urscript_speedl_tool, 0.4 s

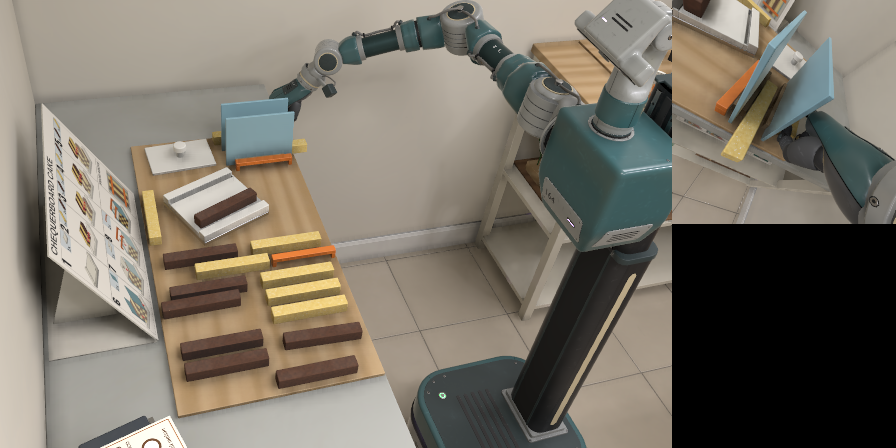R -23 1107 1506, 3 100 1, -97 3 -23, 0, tips 33 78 95, 27 144 97, 6 40 64, -10 38 59, -22 37 55. Base. Camera 1128, 7 68 73, 100 -10 0

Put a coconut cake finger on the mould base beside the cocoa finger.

speedl(in_tool([-0.001, -0.001, 0.002, 0.00, 0.00, 0.00]), a=5)
rq_move(255)
set_thumb([0.000, 0.000, 0.000])
set_index([0.003, 0.000, 0.003])
set_middle([0.000, 0.000, 0.000])
set_ring([0.000, 0.000, 0.000])
set_little([0.000, 0.000, 0.000])
set_base([0.000, 0.000, 0.000])
